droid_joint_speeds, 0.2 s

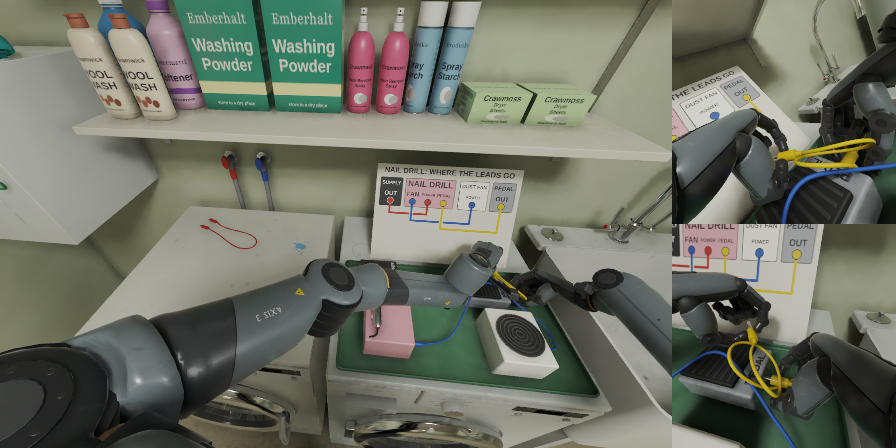R joints 32 54 -33 70 96 -48 0, 650 -318 28, -11 54 -83, 99 12 -5, 15, tips 16 24 123, 25 67 125, 6 44 75, -13 41 67. L joints 70 -6 -96 33 4 -25 109, 692 -240 63, 34 -30 -89, -87 27 -42, 0, tips 16 -34 105, 25 -57 109, 6 -45 63, -14 -43 56. Torso joints 715. Base. Camera 126 28 628, 72 23 -66, 31 -95 0

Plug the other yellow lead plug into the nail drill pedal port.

[0.00, 0.01, -0.02, 0.02, -0.02, -0.01, 0.04, 0.84, 0.012, 0.029, 0.000, -0.003, -0.014, -0.005, 0.000, 0.000, 0.000, 0.000, 0.000, 0.000, 0.00, -0.03, -0.01, -0.06, 0.00, 0.03, 0.01, 1.00, 0.000, 0.000, 0.000, 0.000, 0.000, 0.000, 0.000, 0.000, 0.000, 0.000, 0.000, 0.000, 0.000, 0.000, 0.000, 0.00]
